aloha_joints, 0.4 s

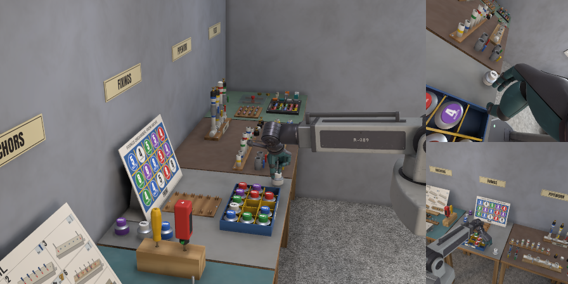R joints 12 83 26 -37 -84 94, 530 -215 891, -1 0 -100, -20 -98 0, 37, tips 15 21 122, 24 73 123, 6 73 123, -8 31 78, -18 32 70. Torso joints 657. Base. Camera 428 1379 1639, 20 -91 -36, -98 -21 -1
[0.210, 1.441, 0.026, -0.646, -1.472, 1.636, 0.39, 0.015, 0.021, 0.122, 0.024, 0.073, 0.123, 0.006, 0.073, 0.123, -0.008, 0.031, 0.078, -0.018, 0.032, 0.070, 0.657, 0.000, 0.000, 0.000]

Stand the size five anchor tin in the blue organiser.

[0.362, 1.430, 0.053, -0.657, -1.415, 1.591, 0.40, 0.016, 0.022, 0.122, 0.024, 0.072, 0.123, 0.006, 0.073, 0.123, -0.008, 0.031, 0.078, -0.018, 0.033, 0.070, 0.657, 0.000, 0.000, 0.000]
